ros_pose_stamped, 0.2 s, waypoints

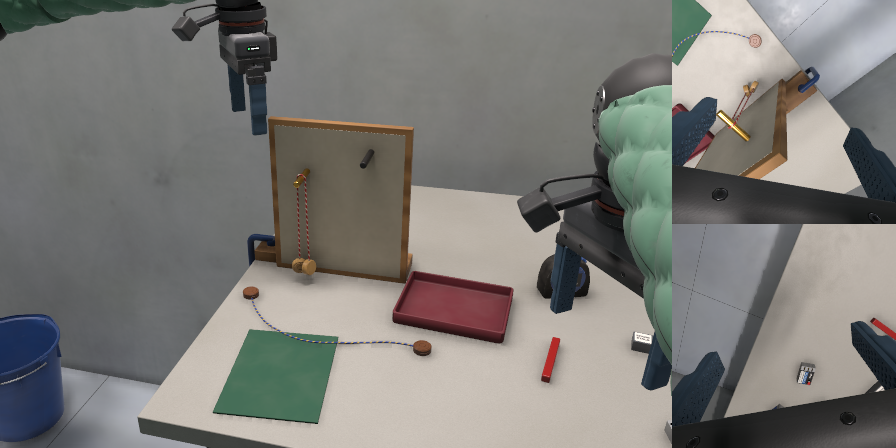R 807 -155 203, 0 0 -100, 0 100 0, 110. L 623 401 271, 0 0 -100, 0 100 0, 110. Camera 404 -519 565, 32 83 -45, 93 -37 -1
right_pose: {position: {x: 0.8071, y: -0.1549, z: 0.2027}, orientation: {x: 0.000, y: -1.000, z: 0.001, w: 0.001}}
right_gripper: {position: 0.1100}
left_pose: {position: {x: 0.6226, y: 0.4010, z: 0.2712}, orientation: {x: 0.000, y: -1.000, z: 0.000, w: 0.001}}
left_gripper: {position: 0.1100}

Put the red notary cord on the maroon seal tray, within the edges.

right_pose: {position: {x: 0.8070, y: -0.1546, z: 0.2028}, orientation: {x: 0.000, y: -1.000, z: 0.001, w: 0.001}}
left_pose: {position: {x: 0.6179, y: 0.3879, z: 0.2653}, orientation: {x: 0.027, y: -0.999, z: -0.009, w: -0.022}}
left_gripper: {position: 0.0990}
